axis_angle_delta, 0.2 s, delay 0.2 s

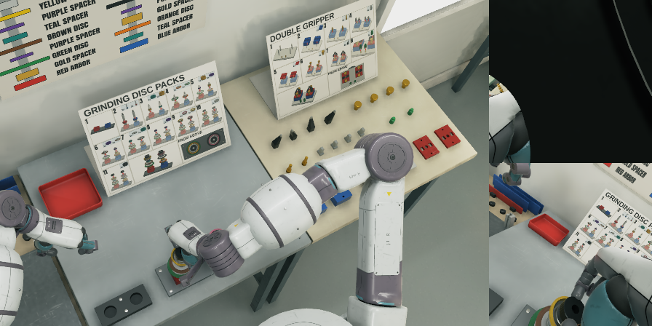R 563 47 155, -1 1 -100, 100 9 -1, 17, tips 25 32 133, 26 83 135, 8 56 78. L 679 307 215, 0 1 -100, 41 91 1, 29, tips 24 -24 133, 25 -92 135, 9 -54 92. Base. Camera 86 334 1676, 36 -33 -87, -50 -86 11

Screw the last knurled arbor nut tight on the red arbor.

right position: -0.3 0.1 0.1; rotation: -0.02 0.00 -1.00 49.6; gripper: 0.2; thumb: 0.1 1.7 -0.7; index: 0.3 -1.7 -0.8; middle: 0.0 0.0 0.0
left position: 0.0 0.0 0.0; rotation: -0.99 -0.07 0.10 0.1; gripper: 2.9; thumb: 0.0 0.0 0.0; index: 0.0 0.0 0.0; middle: 0.0 0.0 0.0
base: 0.0 0.0 0.0
